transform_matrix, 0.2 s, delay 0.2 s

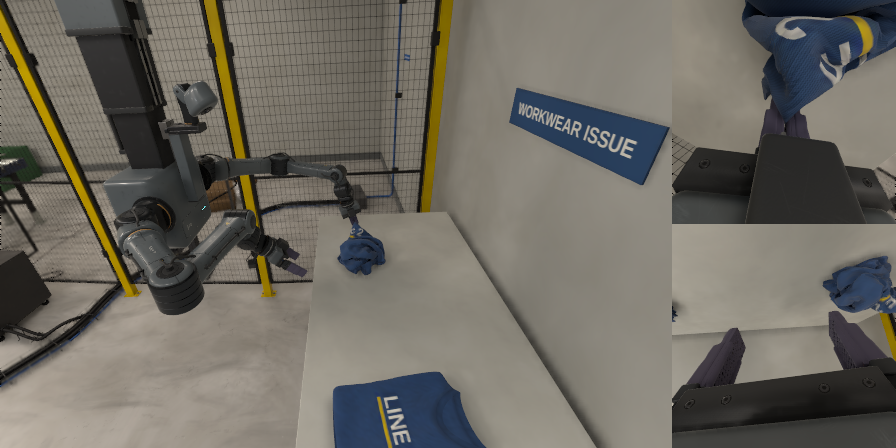R 468 -139 1047, 66 25 -71, -35 94 0, 94. L 684 355 906, 29 0 -96, -93 -22 -28, 6. Base. Camera 644 -1038 1713, -4 87 -49, 100 2 -5
right matrix: -0.665 -0.351 0.659 0.468 -0.248 0.936 0.249 -0.139 -0.704 0.002 -0.710 1.047; gripper: 0.094
left matrix: 0.211 -0.933 0.291 0.684 -0.975 -0.221 0.000 0.355 0.064 -0.284 -0.957 0.906; gripper: 0.006
base: 0.000 0.000 0.000

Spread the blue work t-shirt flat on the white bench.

left matrix: 0.237 -0.895 0.377 0.677 -0.967 -0.255 0.001 0.338 0.095 -0.365 -0.926 0.991; gripper: 0.002
